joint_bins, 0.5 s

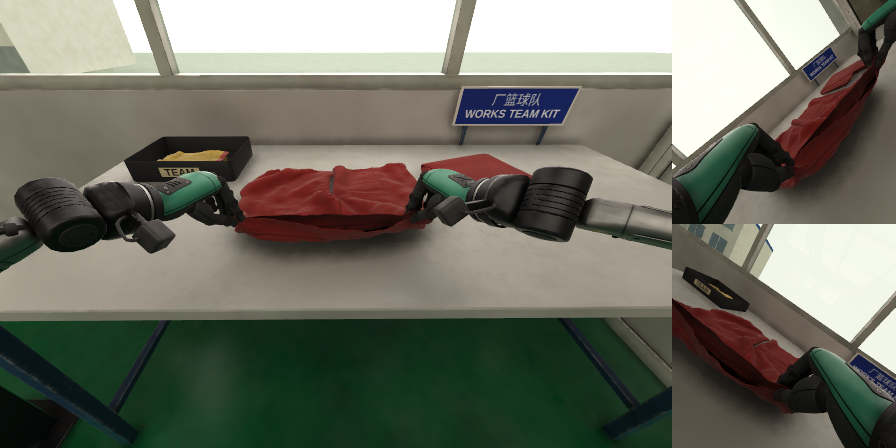R joints 114 65 -98 120 -139 40 -114, 618 -146 906, 40 22 -89, 86 23 45, 0, tips 16 43 125, 22 55 127, 5 51 127, -13 47 122, -28 49 109. L joints 57 67 -37 120 56 -40 24, 606 183 908, 44 -24 -86, -77 40 -50, 0, tips 15 -42 124, 22 -53 127, 2 -47 125, -12 -47 122, -28 -49 109. Torso joints 130. Base. Head 0 20. Camera 220 0 1178, 81 0 -59, 0 -100 0

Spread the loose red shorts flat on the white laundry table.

130 139 117 148 115 132 141 0 128 128 128 128 128 128 128 128 128 128 128 128 128 128 128 109 147 131 148 116 136 146 0 128 128 128 128 128 128 128 128 128 128 128 128 128 128 128 128 128 128 128 128 128
